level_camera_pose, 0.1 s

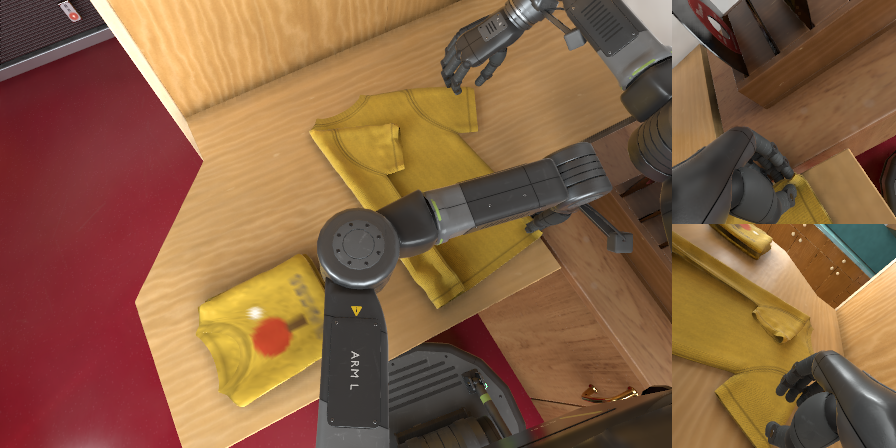R 233 659 520, 0 100 0, -96 0 -29, 31, tips 15 24 125, 21 69 125, 4 70 125, -13 70 122, -27 72 109. L 334 711 246, -27 95 -16, -81 -31 -49, 6, tips 15 -39 122, 20 -58 124, 4 -61 124, -13 -60 122, -28 -62 109. Base. Camera 1532, -3 94 34, 100 3 0
R558665380500600500404500471031t500500500i500500500m500500500r500500500l500500500 L583678311473595484419469451006t500500500i500500500m500500500r500500500l500500500 B500500500

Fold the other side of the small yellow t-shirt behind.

R558667380500600500405500470031t500501500 L583678311477596487418474450000t501492497i500504499m500503499r500502500l501502500
